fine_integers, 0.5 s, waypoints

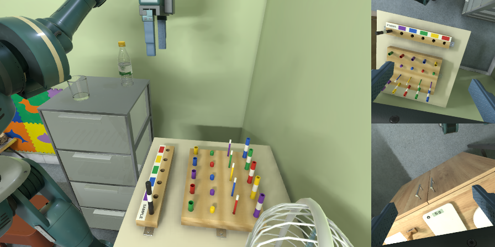R 306 -295 312, 0 0 -100, 0 100 0, 110. L 287 392 350, 4 -9 -99, -26 96 -10, 110. Base. Camera 568 -106 483, -31 78 -54, 93 38 2
30597,-29489,31224,21,31405,21,11000,28712,39234,35034,-4175,30808,-1536,11000,0,0,0

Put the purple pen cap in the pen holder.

30606,-29467,31205,19,31423,0,11000,31268,42112,28001,-10543,29615,-3638,11000,3,-19,0
